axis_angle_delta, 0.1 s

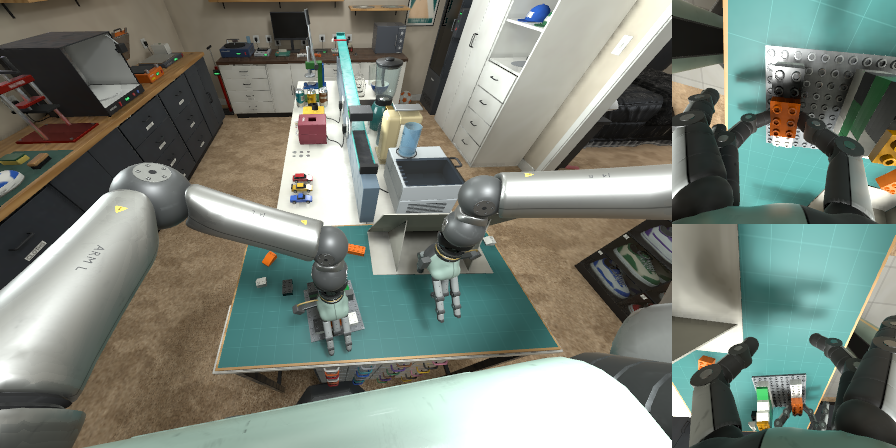R 377 -312 134, 0 0 -100, -100 -8 0, 59, tips 0 -39 145, 23 102 129, 0 38 146, -23 102 129. L 338 -38 64, -9 -1 -100, 99 8 -9, 24, tips 0 22 144, 23 -78 145, 0 -20 145, -23 -79 145. Base. Camera 132 -14 717, 64 -10 -76, -15 -99 0

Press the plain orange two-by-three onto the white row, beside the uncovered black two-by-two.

right gripper: 6.0; thumb: 0.0 -0.1 0.0; index: 0.0 -0.1 0.1; ring: 0.0 0.0 0.0
left position: 0.0 0.0 -0.5; rotation: -0.73 -0.33 -0.60 0.1; gripper: 1.0; thumb: 0.0 -3.0 -1.5; index: 0.0 0.0 0.0; middle: 0.0 4.3 -2.6; ring: 0.0 0.0 0.0
base: 0.0 0.0 0.0
